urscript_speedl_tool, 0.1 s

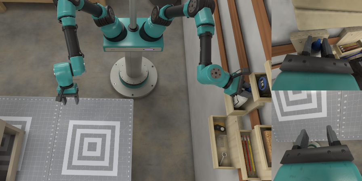R -349 1089 404, 4 86 -51, -100 1 -6, 56. L 518 895 380, 91 21 -35, -36 1 -93, 29. Camera 1253, 0 92 39, 100 0 0

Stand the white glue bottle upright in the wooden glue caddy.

speedl(in_tool([0.000, 0.000, 0.000, 0.00, 0.00, 0.00]), a=5) # right
rq_move(103) # right
speedl(in_tool([-0.036, -0.004, 0.025, 0.00, -0.09, 0.00]), a=5) # left
rq_move(251) # left
